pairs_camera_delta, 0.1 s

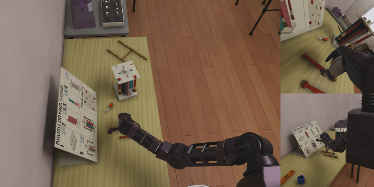R -95 164 1313, -2 53 84, -15 -84 53, 16, tips 13 19 104, 13 59 105, 5 37 62, -8 34 55, -18 32 50. Base. Camera 1240, 5 -53 -84

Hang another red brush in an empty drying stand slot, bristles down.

position x=-1 y=+8 z=+14 rotation rx=+0.5 ry=+0.0 rz=+0.5 grip=-1 thumb thumb_x=+0 thumb_y=+2 thumb_z=+0 index index_x=+0 index_y=-2 index_z=+0 middle middle_x=+0 middle_y=+0 middle_z=+0 ring ring_x=+0 ring_y=+0 ring_z=+0 little little_x=+0 little_y=+0 little_z=+0
